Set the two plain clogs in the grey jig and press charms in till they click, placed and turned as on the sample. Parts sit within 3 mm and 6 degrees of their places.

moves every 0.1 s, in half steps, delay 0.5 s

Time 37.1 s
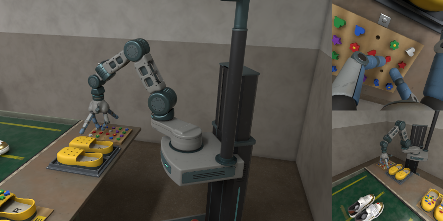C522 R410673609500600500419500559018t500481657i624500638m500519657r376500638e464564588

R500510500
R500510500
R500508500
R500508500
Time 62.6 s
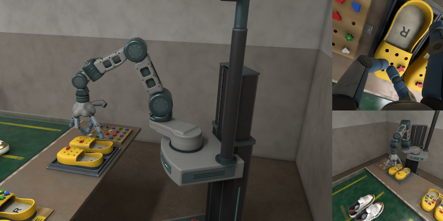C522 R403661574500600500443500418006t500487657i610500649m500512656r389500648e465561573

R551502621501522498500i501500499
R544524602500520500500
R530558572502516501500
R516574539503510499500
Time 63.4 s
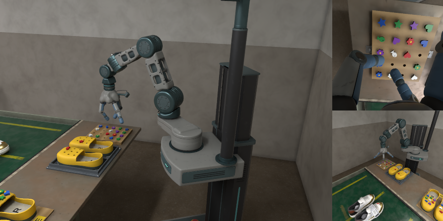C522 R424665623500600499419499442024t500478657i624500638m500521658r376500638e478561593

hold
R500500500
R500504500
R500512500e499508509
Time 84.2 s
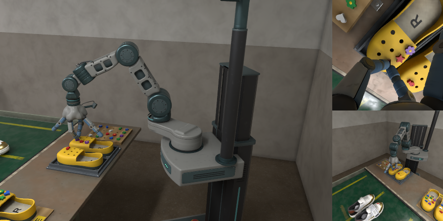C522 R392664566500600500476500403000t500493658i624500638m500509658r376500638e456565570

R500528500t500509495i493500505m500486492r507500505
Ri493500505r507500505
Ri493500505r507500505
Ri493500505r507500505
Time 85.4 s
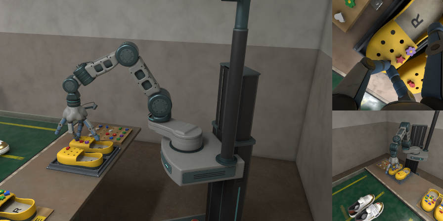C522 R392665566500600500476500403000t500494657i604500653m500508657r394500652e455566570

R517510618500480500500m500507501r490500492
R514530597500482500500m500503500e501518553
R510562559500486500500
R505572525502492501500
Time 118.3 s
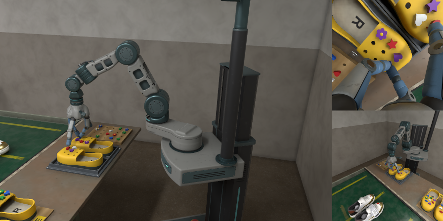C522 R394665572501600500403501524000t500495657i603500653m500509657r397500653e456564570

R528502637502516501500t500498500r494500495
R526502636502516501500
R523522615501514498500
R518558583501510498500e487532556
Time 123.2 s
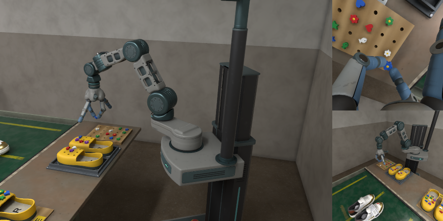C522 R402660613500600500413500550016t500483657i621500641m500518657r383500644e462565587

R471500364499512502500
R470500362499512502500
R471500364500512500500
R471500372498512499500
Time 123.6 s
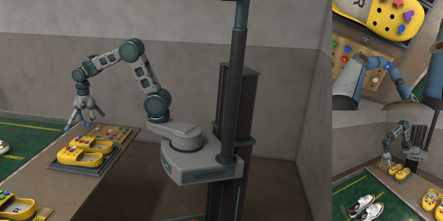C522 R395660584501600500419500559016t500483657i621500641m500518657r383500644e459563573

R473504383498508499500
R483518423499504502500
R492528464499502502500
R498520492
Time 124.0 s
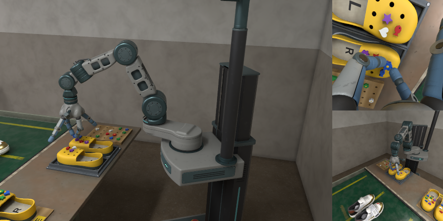C522 R390660559500600500424500565015t500483657i621500641m500518657r383500644e455563563

R498508499
hold
R502500501
hold
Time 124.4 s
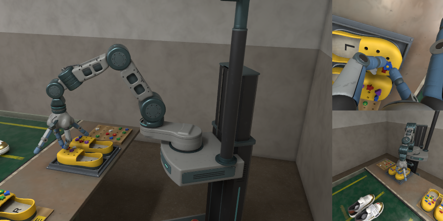C522 R385663538500600500428500569015t500483657i621500641m500518657r383500644e449565551

R502500501
R502500501
R502502501
hold
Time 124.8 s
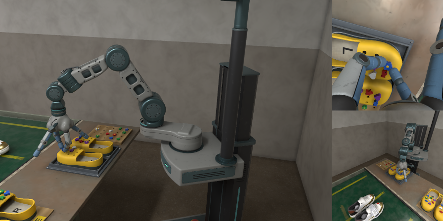C522 R385664537500600500428500569015t500483657i621500641m500518657r383500644e448566550

R500504500
R500506500
R500508500
R500506500m500498499
Rt500501500m500499500
Rt500499500m500501500
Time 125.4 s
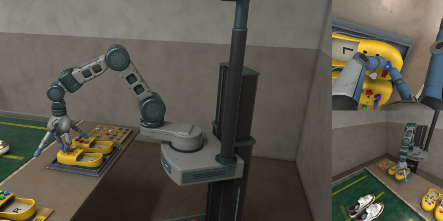C522 R385665537500600500428500569015t500483657i621500641m500518657r383500644e448566550

R500496500t500498500m500502500
R500492500t500499500m500501500
R500490500t500498500m500502500
R502490501t500497500i502500499r497500497
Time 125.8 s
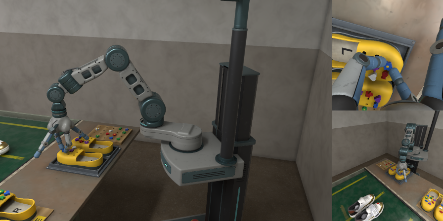C522 R385666537500600500428500569016t500483657i621500641m500518657r383500644e447566550

R502492501i502500498r495500496
Ri503500497r494500495
hold
hold
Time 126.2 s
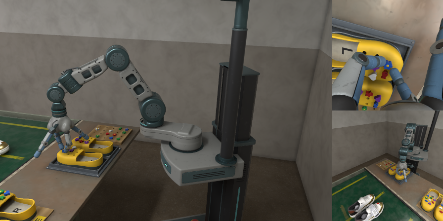C522 R385665537500600500428500569019t500482658i621500641m500519658r383500644e448566550

Rt500505500m500494500r499500499
Rr499500499
Rt500505500m500494500
Rt500505500m500494500
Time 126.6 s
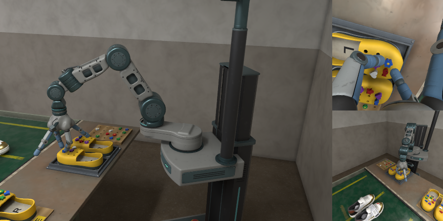C522 R386664538500600500428500569023t500479658i622500640m500521658r379500641e448565550

Rt500505500m500494500
Rt500505500m500494500
Rt500505500m500494500
Rt500505500m500495500
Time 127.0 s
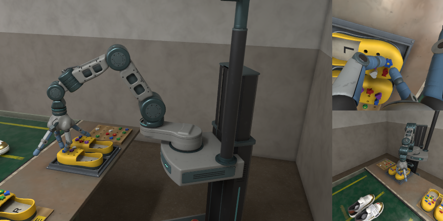C522 R386664538500600500428500569014t500483658i624500638m500516658r376500639e448565550

R498502499t500501500m500497499
R498506499t500505498i499500501m500492496r501500501
R498510499t500508496i496500504m500487493r505500504
R500512500t500507497i493500506m500490495r507500506
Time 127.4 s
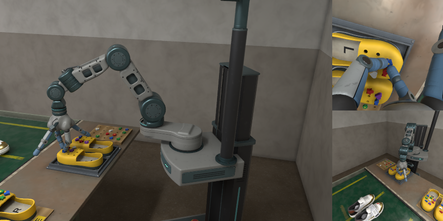C522 R386664538500600500428500569002t500489658i624500638m500510658r376500638e448565550

R500518500t500505497i492500506m500493496r507500506
R499524502t500506497m500491496r507500505
R500526500t500508496i494500504m500491495r506500505
Ri493500505m500490495r505500504
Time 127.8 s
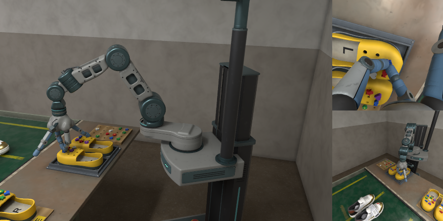C522 R385665537500600500428500569000t500491658i623500639m500506658r377500639e448566550

Rt500510495i493500505m500489494r507500504
Ri493500505m500488494r503500502
Ri493500504r503500502
R501514498i493500504r506500504
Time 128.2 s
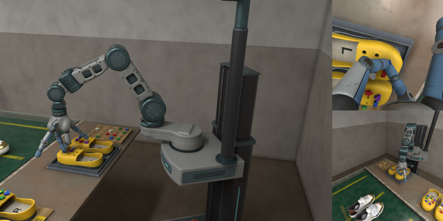C522 R385665538499600500428500569000t500490658i615500645m500505657r385500646e447566550

R501498498
R509484520501502498500t500509495i499500501m500491494r502500501
R521474559500506500500t500500498i509500494m500501498r492500494
R536478599500508500500t500490500i519500487m500512500r486500490e542482560
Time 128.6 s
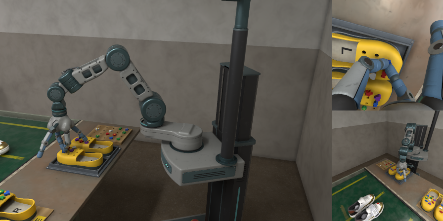C522 R385665538499600500428500569000t500490658i607500651m500505656r391500650e447566550

R544490624500512500500t500487500i519500486m500515500r487500490
R549498634498514499500r487500490
R552500636498514499500i507500494
R551502638500514500500
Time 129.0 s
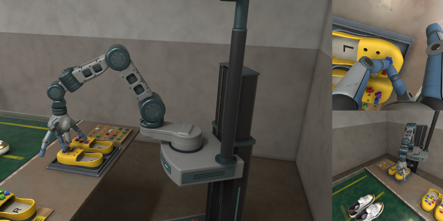C522 R386663540500600500428500570000t500492657i603500653m500506657r395500653e449565550

R550502637501514498500
R546520620501512498500
R536552595501510498500
R523570560502508501500
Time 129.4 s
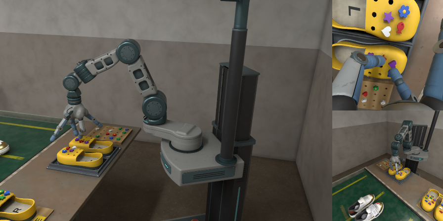C522 R396661566500600499435500576021t500479657i622500640m500519657r379500641e458562564

R510566525
R501544506
hold
hold
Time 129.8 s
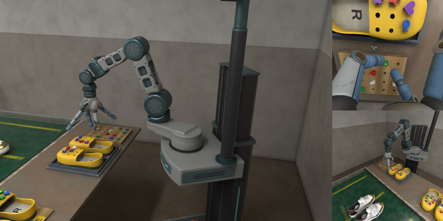C522 R406664594500600499442501582024t500478657i624500638m500521657r376500638e465561577

hold
hold
R500508500
R500516500
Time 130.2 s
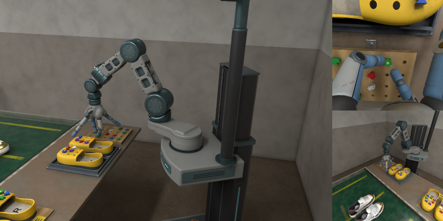C522 R408676599500600500444500583024t500478657i624500638m500521657r376500638e461564582

R500518500
R500514500
hold
hold
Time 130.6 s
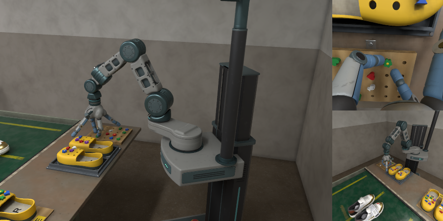C522 R408676599500600500444500583024t500478657i624500638m500521657r376500638e460564582

Rt500504500m500496500
hold
Rt500504500
Rt500504500m500496500
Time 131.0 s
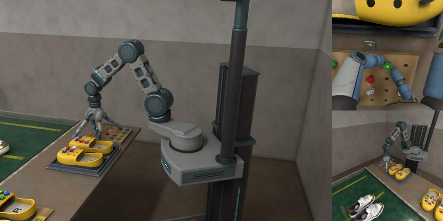C522 R408679599500600500444500583023t500479657i624500638m500521657r376500638e459565582

Rt500504500m500496500
Rt500501499i499500501m500498499
Ri498500502r502500502
R500502500i497500503r503500502
R500500500r503500503
hold
Ri499500501r504500503
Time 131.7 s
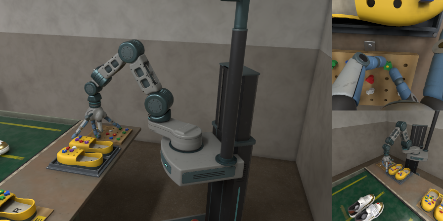C522 R408679599500600500444500583015t500483658i624500638m500518658r376500638e459565582

Ri499500501r502500502
hold
Rr502500501
R500498500r501500500
R500496500
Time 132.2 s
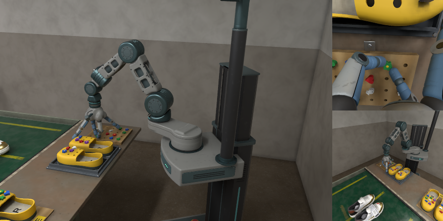C522 R408679599500600500444500583016t500482657i621500641m500517657r379500641e459565582

R500494500r501500500
R500494500
R500492500r500500501
R500488500r499500500
R500478500r500500501
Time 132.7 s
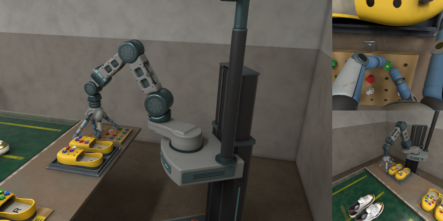C522 R408679599500600500444500583016t500482657i621500641m500518657r382500643e459565582

R499462497
R497436491500496500500r498500498
R494418477500490500500
R484436440499482497500e521486471
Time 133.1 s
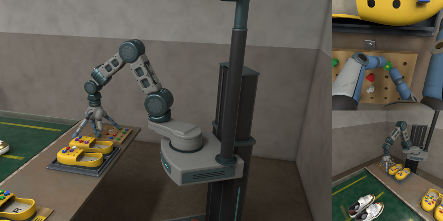C522 R408677599500600500444500583016t500482657i620500641m500518657r382500643e459564582

R474466404499476497500e499494464
R469494394501476498500
R473506406500480500500
R483520441
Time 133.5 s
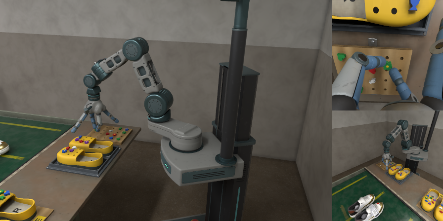C522 R407664597499600500442500581016t500482657i620500641m500518657r381500643e466561579

R495526475498496499500
R499518494
hold
hold
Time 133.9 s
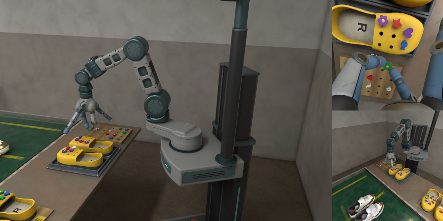C522 R402661579500600501430500572016t500482657i620500641m500518657r380500642e465560573

hold
R499502502
R498502503
R499502502
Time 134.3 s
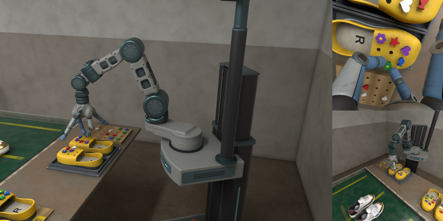C522 R401664574501600500428501569016t500482657i620500641m500518657r380500642e461561569

R500502500
R500506500
R500506500
R500506500
R500506500
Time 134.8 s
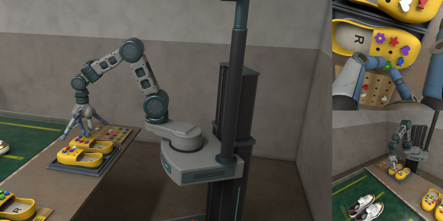C522 R401665574501600500428501569016t500482657i620500641m500518657r380500642e461561570

Rt500501500m500499500
Rt500499500m500501500
R502496501t500498500m500502500
R500492500t500499500m500501500
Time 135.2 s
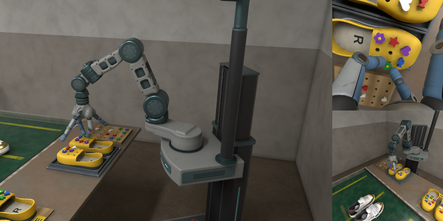C522 R400666574501600500428501569016t500482657i620500641m500518657r380500642e461561570

R500488500t500498500m500503500
R500488500t500497500i502500498m500503500r498500498
R500492500r497500497
Ri503500497r497500497
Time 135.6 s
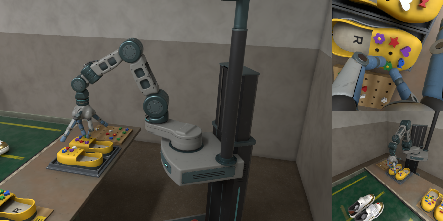C522 R400666574501600500428501569017t500482657i620500641m500518657r380500642e460562570

Rr497500498
hold
Rt500504500i501500499m500496500
hold
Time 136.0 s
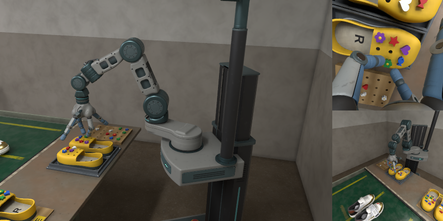C522 R401664574501600500428501569023t500479657i621500641m500521657r379500641e461561570

Rm500496500
Rt500504500m500496500
Rm500496500
Rt500504500m500496500
Rt500504500m500496500
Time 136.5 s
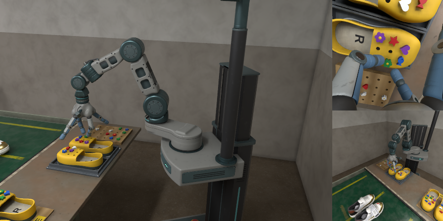C522 R401664574501600500428501569023t500479657i623500639m500521657r376500638e461561570

Rt500504500m500495500
Rt500504500
Rt500504500m500495500
Rt500504500m500495500
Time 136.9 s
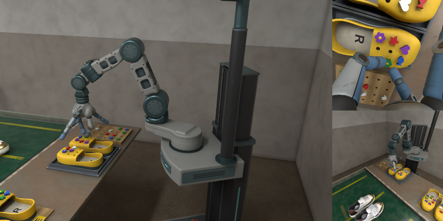C522 R401664574501600500428501569013t500484657i624500638m500516657r376500638e461561570

Rt500504500m500495500
Rt500501500m500497499
R501504498t500505498i498500501m500492496r502500502
R501508498t500504498i496500504m500494497r504500504
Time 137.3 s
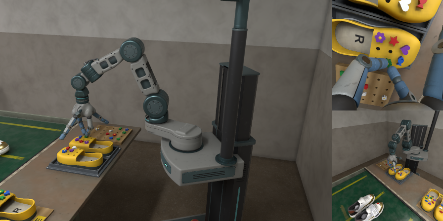C522 R401664574501600500428501569004t500489657i624500638m500511657r376500638e461561570

R500510500i494500505r505500504
R500514500t500505498i493500505m500493497
R500520500t500508496i493500505m500489494r505500504
R500526500500500500500i493500505m500487493r507500505
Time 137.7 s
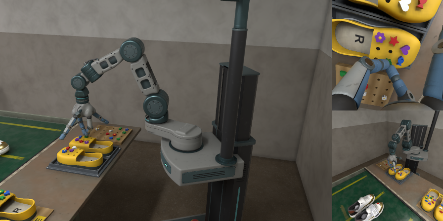C522 R401664574501600500428501569000t500491658i624500638m500508658r376500638e461561569

R500526500i493500505r507500505
Rt500508496i493500505r507500505
Ri493500505r507500505
Ri493500504r507500505
